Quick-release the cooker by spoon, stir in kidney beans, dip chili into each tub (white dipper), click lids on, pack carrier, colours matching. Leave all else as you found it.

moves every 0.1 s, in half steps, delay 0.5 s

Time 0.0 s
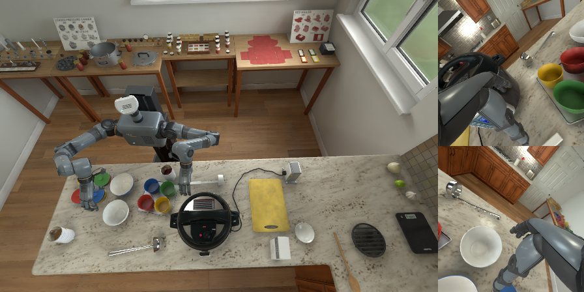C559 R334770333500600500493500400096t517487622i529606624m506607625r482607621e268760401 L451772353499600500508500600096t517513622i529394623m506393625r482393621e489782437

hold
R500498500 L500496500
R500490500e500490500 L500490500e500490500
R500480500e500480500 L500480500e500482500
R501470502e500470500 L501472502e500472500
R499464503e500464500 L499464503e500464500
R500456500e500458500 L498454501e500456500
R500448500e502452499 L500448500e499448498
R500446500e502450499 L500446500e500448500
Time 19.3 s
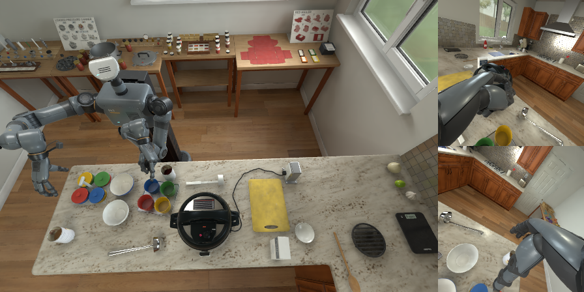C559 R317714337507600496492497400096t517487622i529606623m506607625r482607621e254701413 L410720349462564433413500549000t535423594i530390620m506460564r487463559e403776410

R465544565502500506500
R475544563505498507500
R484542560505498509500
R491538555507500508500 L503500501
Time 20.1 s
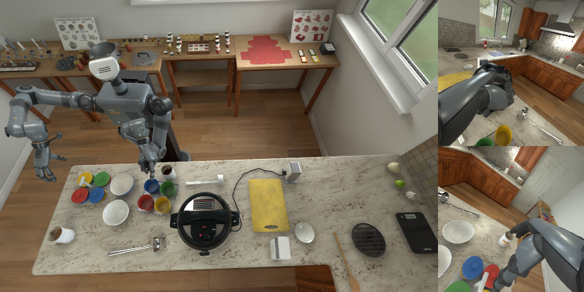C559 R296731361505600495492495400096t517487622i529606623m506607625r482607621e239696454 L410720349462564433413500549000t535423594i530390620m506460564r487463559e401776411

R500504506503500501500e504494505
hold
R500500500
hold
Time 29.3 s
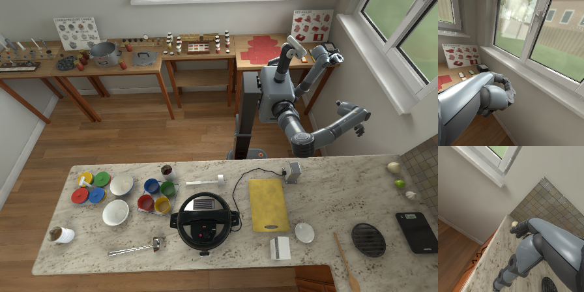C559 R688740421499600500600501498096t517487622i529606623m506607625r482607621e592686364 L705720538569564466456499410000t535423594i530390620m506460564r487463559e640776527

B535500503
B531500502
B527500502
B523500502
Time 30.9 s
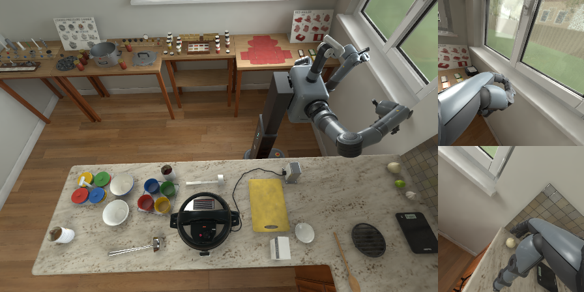C559 R734739423500600500600500501096t517487622i529606623m506607625r482607621e643686364 L747720541570564468458500409000t535423594i530390620m506460564r487463559e687776528

Rm500447478r504452490
Ri500499500m500449461r505439462
Rm500470457r503458451
Rr501484464
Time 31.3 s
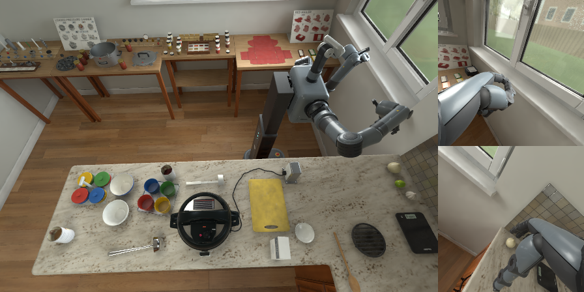C559 R734740423500600500600500501096t517487622i529606623m506607625r482607621e643686364 L748720541569564468458500409000t535423594i530390620m506460564r487463559e687776528

Rr500498482
Rm500499497r500500492
Rr500500495
R500502500503502501500
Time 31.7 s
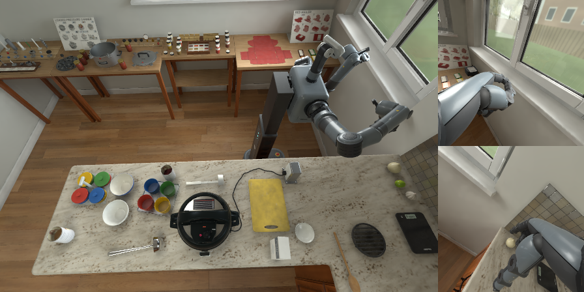C559 R734739423500600500600500501073t517487622i529605624m506549594r487547596e643686364 L748720541570564468458500409000t535423594i530390620m506460564r487463559e687776528

R499504498508508505500
R499510496517518511500
R500516494525528516500
R501520491536538521500
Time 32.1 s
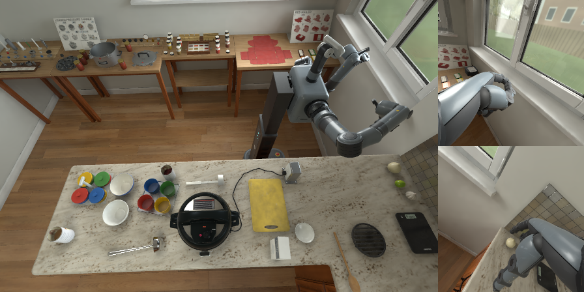C559 R734739423500600500600500501071t517487622i529605624m506544575r487541568e643686364 L748720541570564468458500409000t535423594i530390620m506460564r487463559e687776528

R501522487545548528500
R506524481551560532500
R512524474555572537500
R516526464559584542500
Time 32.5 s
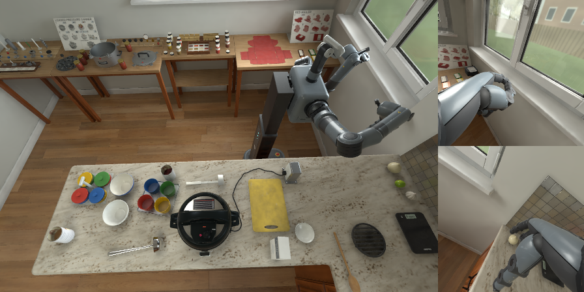C559 R734741423495599509599506492071t517487622i529605624m506544575r487540567e643686364 L748720541570564468458500409000t535423594i530390620m506460564r487463559e687776528

R522528451563594547500
R528530434564604551500
R531534411564614555500
R530540388562622558500
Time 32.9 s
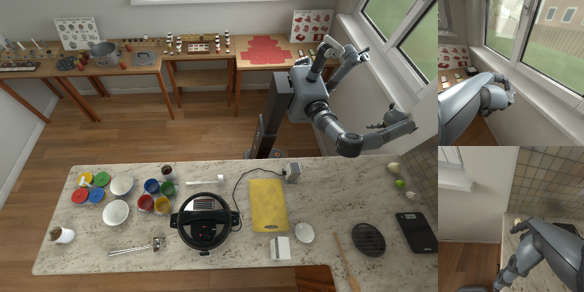C559 R734745421485588546585535461071t517487622i529605624m506544575r487540567e643687364 L748720541570564468458500409000t535423594i530390620m506460564r487463559e687776528

R526544366562630558500
R515550342561636560500
R498556321561638558500
R479556303558640557500
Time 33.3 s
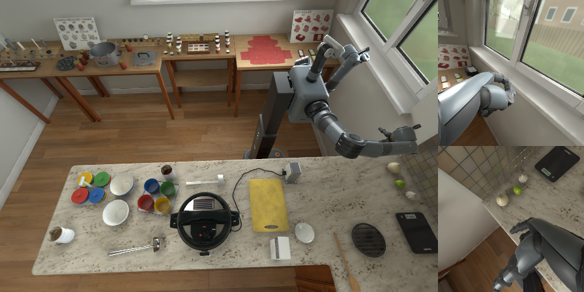C559 R741750410510554584526580446071t517487622i529605624m506544575r487540567e644688364 L748720541570564468458500409000t535423594i530390620m506460564r487463559e687776528

R455552290557642553500
R430544287556642545500e501494504
R407530289551640538500
R390514296547634529500
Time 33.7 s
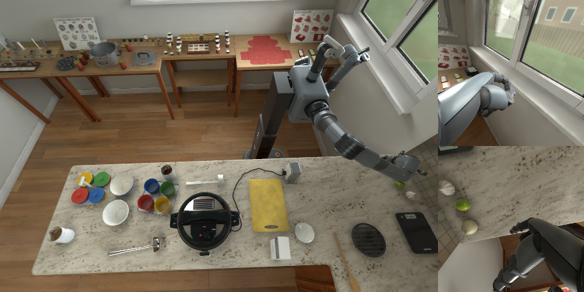C559 R748759378569535563454589502071t517487622i529605624m506544575r487540567e644689363 L748720541570564468458500409000t535423594i530390620m506460564r487463559e687776528

R381496310544628520500
R375482327540622510500
R377470350536614504500
R386466379532602499500
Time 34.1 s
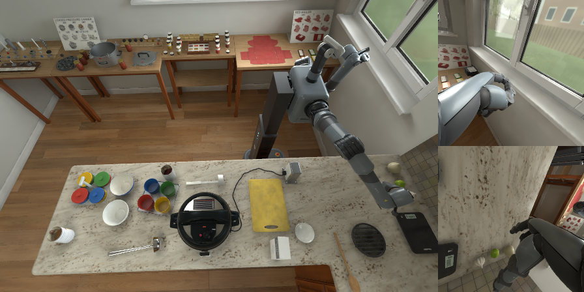C559 R736770330584553493473553580071t517487622i529605624m506544575r487540567e644690363 L748720541570564468458500409000t535423594i530390620m506460564r487463559e687776528

R397468404530590495500
R410472425527578492500
R424478441524568491500
R435484454522560490500e506500500
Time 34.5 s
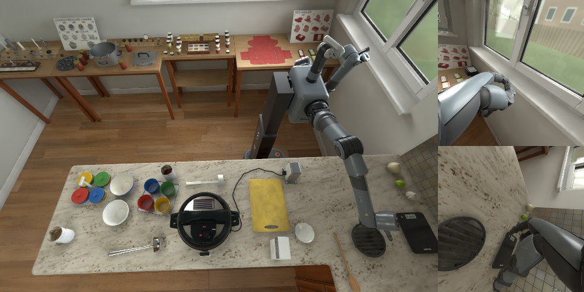C559 R709769289547573450550524583071t517487622i529605624m506544575r487540567e643690363 L748720541570564468458500409000t535423594i530390620m506460564r487463559e687776528

R445486463517550489500
R453488473514542491500
R464490479512534491500
R473492485509524495500
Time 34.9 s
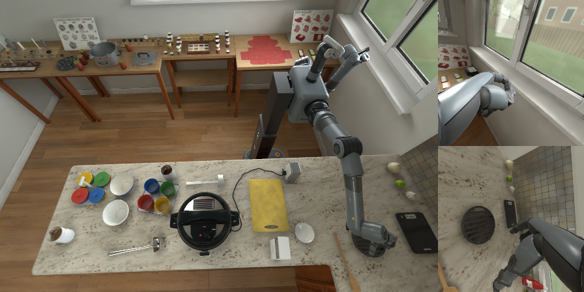C559 R686762269517583447592506539071t517487622i529605624m506544575r487540567e642691363 L748720541570564468458500409000t535423594i530390620m506460564r487463559e687776528

R483494489505516496500
R492498495503508497500
hold
hold
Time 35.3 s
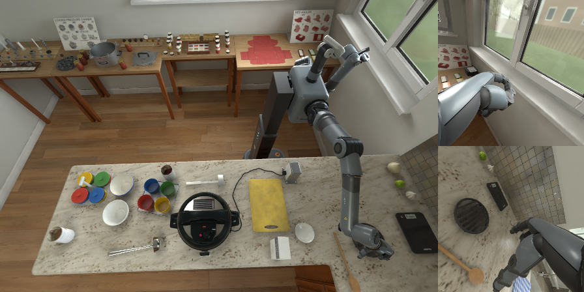C559 R674760262506589455600495505071t517487622i529605624m506544575r487540567e643691362 L748720541570564468458500409000t535423594i530390620m506460564r487463559e687776528

hold
L500502500
R501508502e503506501 L500508500e500508500
R500520500e503520501 L500520500e500520500
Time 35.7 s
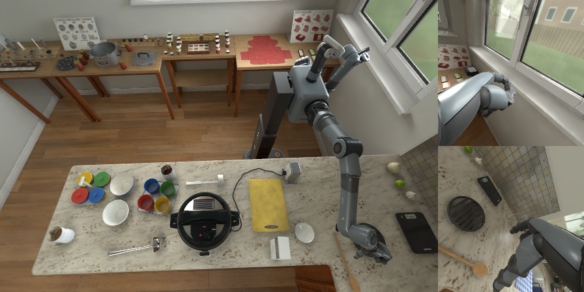C559 R671759260505591458600492494071t517487622i529605624m506544575r487540567e642692362 L748720541570564468458500409000t535423594i530390620m506460564r487463559e687776528

R500534500e500532500 L500532500e502534499
R500544500e498540501 L500544500e497542499
R500552500e499546498 L500552500e489550500
R500548500e500542500 L501548502e492546501
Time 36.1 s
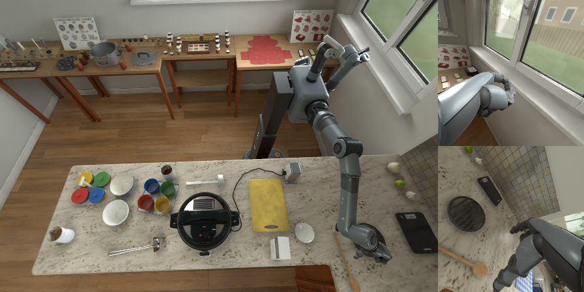C559 R671759260505591458600492494071t517487622i529605624m506544575r487540567e642692362 L748720541570564468458500409000t535423594i530390620m506460564r487463559e687777528

R500540500e500538500 L499542503e498542501
R501538502e500538500 L498540501e502540499
R501540502e500540500 L500540500e502542499
R500542500e500540500 L500542500e500542500
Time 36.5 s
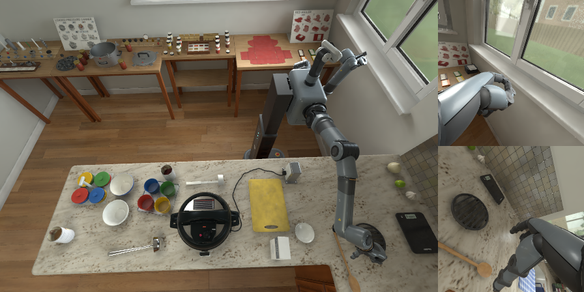C559 R671767260505591458600492494071t517487622i529605624m506544575r487540567e642698362 L748728541569564468458500409000t535423594i530390620m506460564r487463559e686783528

R500538500e500540500 L500538500e503540501
R498538501e500540500 L500538500e503540501
R498538501e500540500 L501540502e502540499
R500540500e500540500 L499542503e502540499
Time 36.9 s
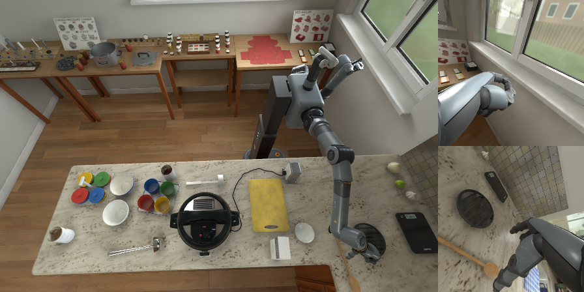C559 R671777260505591458600492494071t517487622i529605624m506544575r487540567e642707362 L748738541570564468458500409000t535423594i530390620m506460564r487463559e685793528

R500542500e500542500 L498542501e500542500
R500542500e500540500 L500540500e502540499
R500540500e500540500 L500540500e502540499
R500540500e500540500 L500540500e502540499
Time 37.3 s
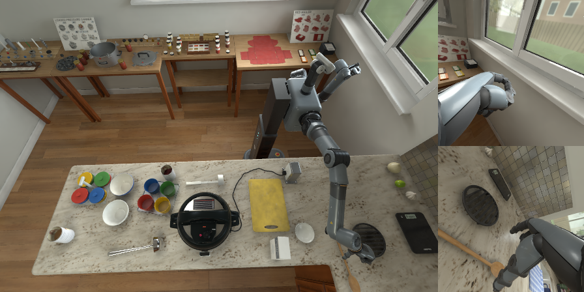C559 R671785260505591458600492494071t517487622i529605624m506544575r487540567e642716362 L748746541570564468458500409000t535423594i530390620m506460564r487463559e685802529

R501534502e501538502 L500536500e506538500
R501526502e501532504 L500526500e515528501
R500512500e501518502 L501514502e511516500
hold
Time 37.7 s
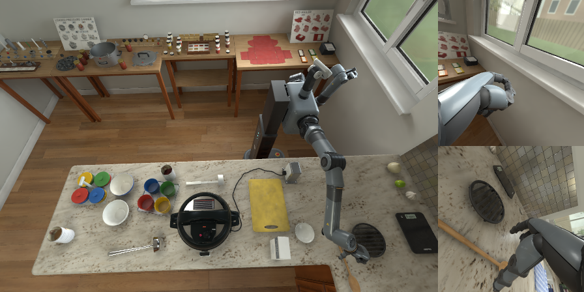C559 R671795260505591458600492494071t517487622i529605624m506544575r487540567e642725362 L748755541570564468458500409000t535423594i530390620m506460564r487463559e685811528

hold
R498502501
hold
Ri500499501
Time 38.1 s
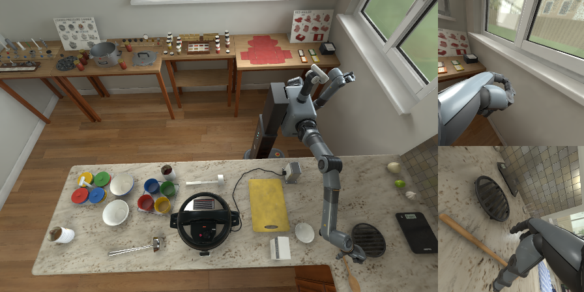C559 R671801260505591458600492494071t517487622i529605624m506544575r487540567e643733362 L748762541570564468458500409000t535423594i530390620m506460564r487463559e686818528

R502510495t500506502i499489502
R506522487500502500500t500511502i499484500
R507532480t500512501i499487498
R509534477500502500500t500511499i499490492
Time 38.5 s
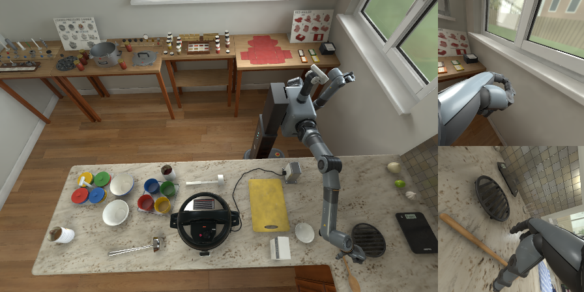C559 R671801260505591458600492494071t517487622i529605624m506544575r487540567e643734362 L748762541570564468458500409000t535423594i530390620m506460564r487463559e687819528

R509534477t500510494i499489486
R509532477498502501500t500512486i499489487
R507524485t500511485i499490492
R504510494500502500500t500510490i499492498
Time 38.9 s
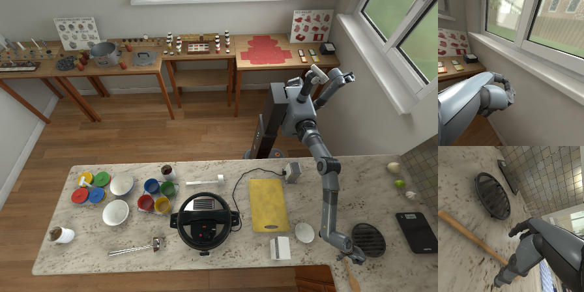C559 R672804258504591458600492494055t517495624i528591625m506544575r487540567e642737361 L748762541570564468458500409000t535423594i530390620m506460564r487463559e687819528

Rt500510496i500496500
R498498501t500502500i500497499
Rt500499500i500499500
Rt500502500
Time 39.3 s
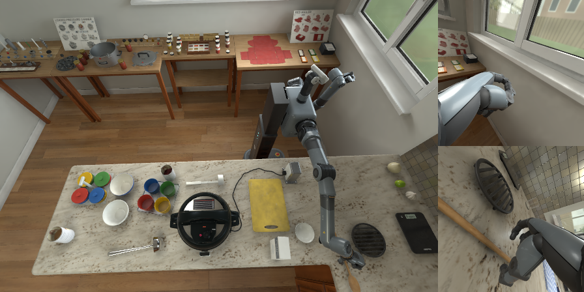C559 R674811253503591458599493493032t517511614i527576610m506544575r487540567e641748358 L748762541570564468458500409000t535423594i530390620m506460564r487463559e687819528

Rt500503499i500497500
R500502500t500509498i499491497m500500497r500500498
R502506499t500501500i500499500m500500499r500499500
R502510499500498500500t500500501i500504501m500500501r500500501
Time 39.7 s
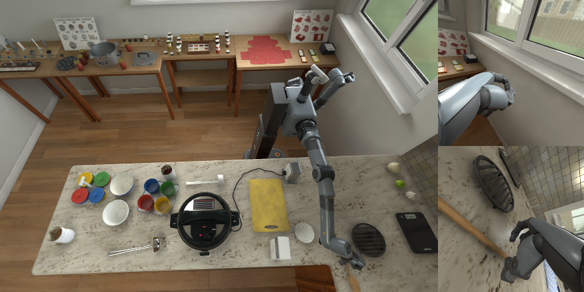C559 R674812253503591458599493492021t517519608i526570609m506544575r487540567e641751357 L748762541570564468458500409000t535423594i530390620m506460564r487463559e687819528

R499512498t500498501r500500501
R499512498
R500512500
R500512500
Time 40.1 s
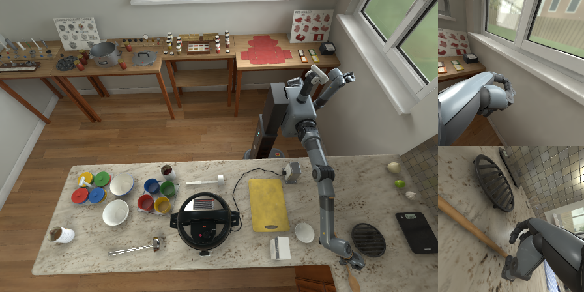C559 R674812253503591458599493492013t517524607i526564607m506544573r487540566e640751357 L748762541570564468458500409000t535423594i530390620m506460564r487463559e687819528

R500510500
R500510500
R500512500
R500512500
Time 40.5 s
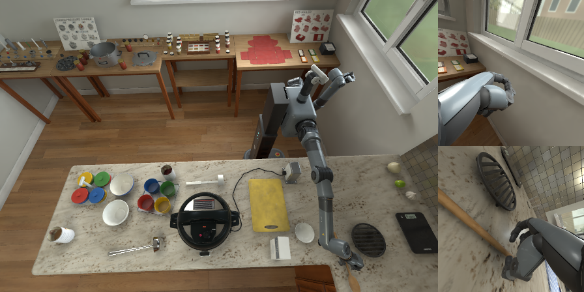C559 R674815252504591458599493493017t517523608i526570609m506544575r487540567e640755357 L748762541570564468458500409000t535423594i530390620m506460564r487463559e687819528

R500500500
hold
hold
hold
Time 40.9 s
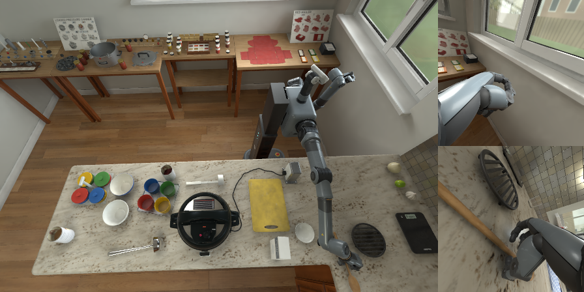C559 R674817252504591458599493493017t517523608i526570609m506544575r487540567e640757357 L748762541570564468458500409000t535423594i530390620m506460564r487463559e687819528

hold
hold
Rt500501500
Rt500505499i499495500
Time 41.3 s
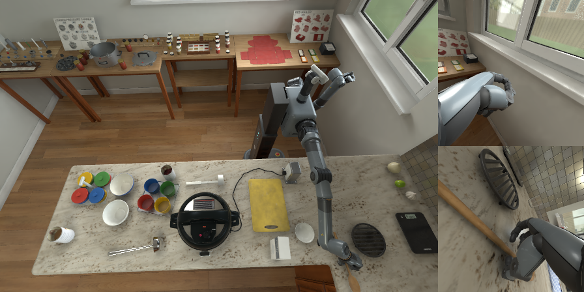C559 R674817252504591458599493493017t517523608i526570609m506544575r487540567e640758357 L748762541570564468458500409000t535423594i530390620m506460564r487463559e687819528

Rt500505500
Rt500504500i499495500
Ri499495500
Ri500495500
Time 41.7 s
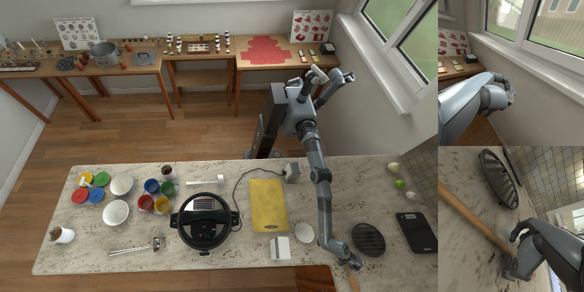C559 R674817252504591458599493493017t517523608i526570609m506544575r487540567e640757357 L748762541570564468458500409000t535423594i530390620m506460564r487463559e687819528

Rt500502500i500495500
Rt500503500i500495500
Rt500503500i500495500
Rt500503499i500495500
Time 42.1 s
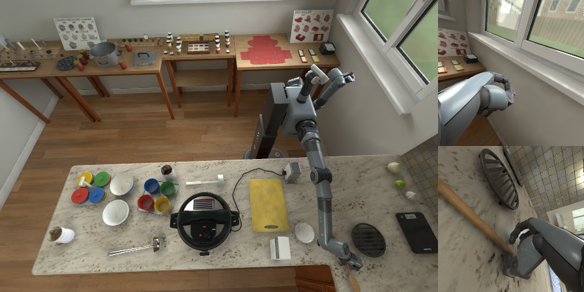C559 R674817252504591458599493493010t517528608i526564609m506544575r487540567e640757357 L748762541570564468458500409000t535423594i530390620m506460564r487463559e687819528

Rt500504499i500495500
Rt500500499i500499500
Rt501502499i500498498m500500499r500500499
R499504498t501504498i500496497m500500497r500500497
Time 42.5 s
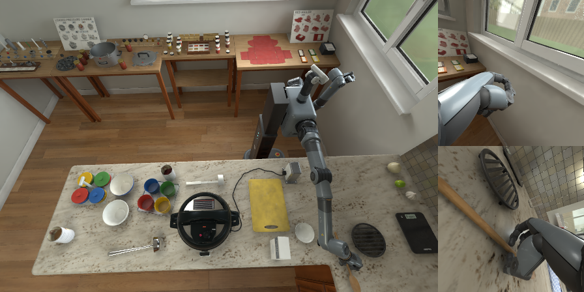C559 R674817252504591458599493493004t517530608i525558609m506544575r487540567e640757357 L748762541570564468458500409000t535423594i530390620m506460564r487463559e687819528

Rt501505498
Rt501507498i500495498m500500497r500500497
R500504500t501506498m500500497r500500497
Rm500500497r500500497
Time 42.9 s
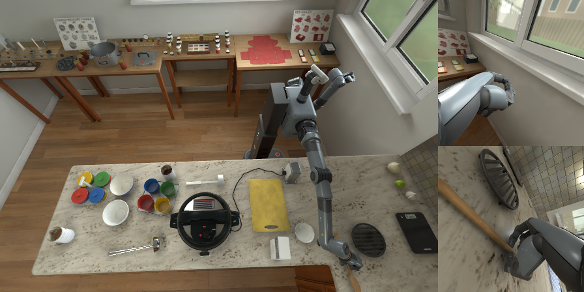C559 R674817252504591458599493493002t517531607i525555609m506544575r487540567e640757357 L748762541570564468458500409000t535423594i530390620m506460564r487463559e687819528

Ri500494497m500500497r500500497
R499506498
Rm500500497r500501497
hold
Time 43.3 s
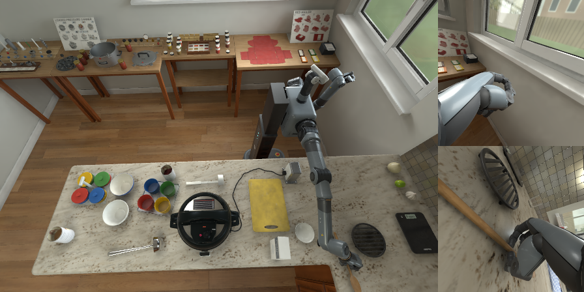C559 R674818252504591458599493493000t517533607i525554608m506544571r487540563e640758356 L748762541570564468458500409000t535423594i530390620m506460564r487463559e687819528

Rm500500497r500501498
hold
hold
R500496500m500501498r500501499
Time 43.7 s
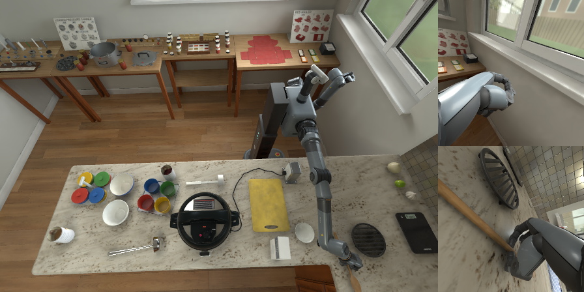C559 R674818252504591458599493493000t517533607i525554608m506544568r487540560e640759356 L748762541570564468458500409000t535423594i530390620m506460564r487463559e687819528

R500486500
R501474502t501505499i500495498r500501499
R499464509t501503500i500497499r500501500
R499454520t501502500i500498499m500500502r500500502
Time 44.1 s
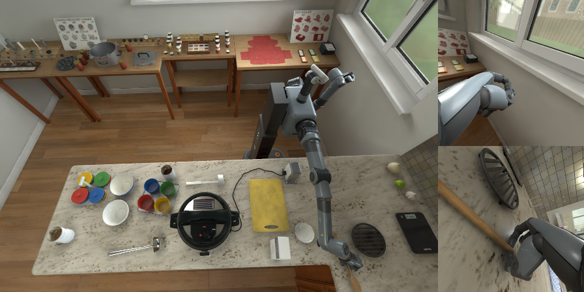C559 R674818252504591458599493493000t517533607i525554608m506544565r487541557e640760356 L748762541570564468458500409000t535423594i530390620m506460564r487463559e687819528

R500448528500498500500m500499503
R501444532m500499503r500499502
R501448530i500497498m500500502r500499502
R500468517t501503499
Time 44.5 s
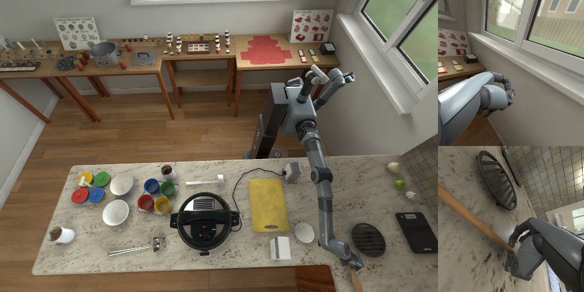C559 R674814252504591458599493493000t517533607i525554609m506545563r486543556e640756357 L748762541570564468458500409000t535423594i530390620m506460564r487463559e687819528

R500490506t501502499
hold
hold
R500498500
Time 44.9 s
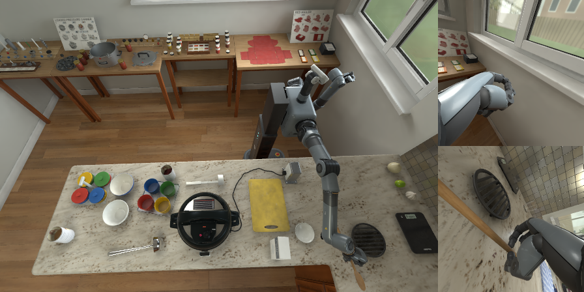C559 R674803258504591458600493493000t517533608i525554609m506544566r487542559e642739360 L748762541570564468458500409000t535423594i530390620m506460564r487463559e687819528

R499490503e498492501 L501494502e500494500
R498480501e498482501 L501482502e500482500
R500470500e500470500 L498470501e500470500
R500460500e500460500 L498460501e502460499
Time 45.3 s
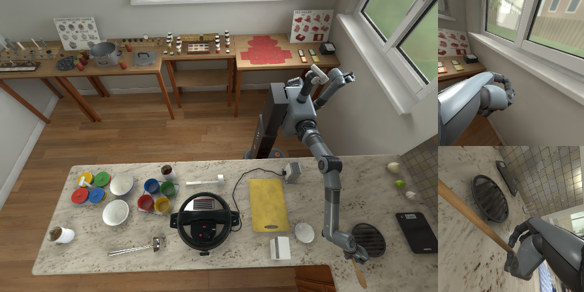C559 R674801259504591458600493493001t517532608i525554609m506544567r487542560e643734362 L748762541570564468458500409000t535423594i530390620m506460564r487463559e687819528

R500450500e501454502 L500450500e508452499
R500446500e501452502 L501448502e508448493
R501450502e501454502 L501452502e503452492
R500454500e501456502 L500456500e501456497
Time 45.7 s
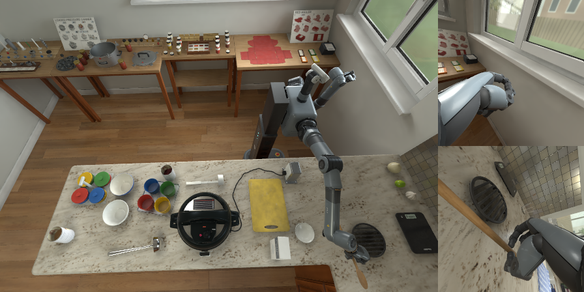C559 R674798259504591458600493493001t517532608i525554609m506544567r487542560e643732362 L748760541570564468458500409000t535423594i530390620m506460564r487463559e687817528

R498458501e500458500 L498458501e500458500
R498458501e500456500 L498458501e499458498
R500456500e500456500 L500458500e499458498
R500456500e500456500 L501458502e500458500
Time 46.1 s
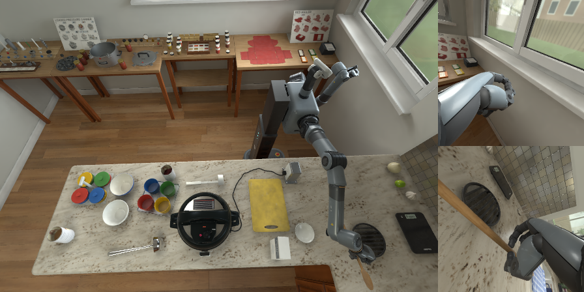C559 R674787259504591458600493493001t517532608i525554609m506544567r487542560e643723362 L748749541569564468458500409000t535423594i530390620m506460564r487463559e688807528

R501458502e500456500 L501460502e499460503
R501460502e500458500 L500460500e498460505
R500458500e500458500 L500460500e499460503
R500460500e500458500 L498460501e499460503
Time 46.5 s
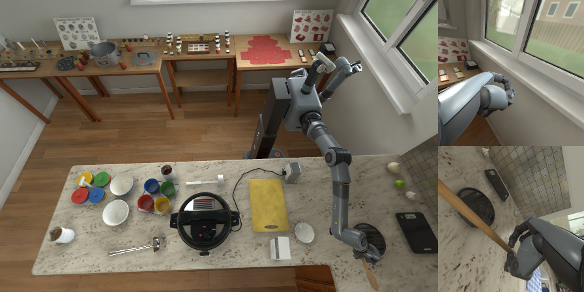C559 R674778259504591458600493493001t517532608i525554609m506544567r487542560e643714362 L748740541570564468458500409000t535423594i530390620m506460564r487463559e688798527

R500458500e500458500 L498458501e500458500
R498460501e500458500 L500458500e499458503
R498466501e499460498 L501466502e491464505
R500478500e499470498 L501478502e489476504
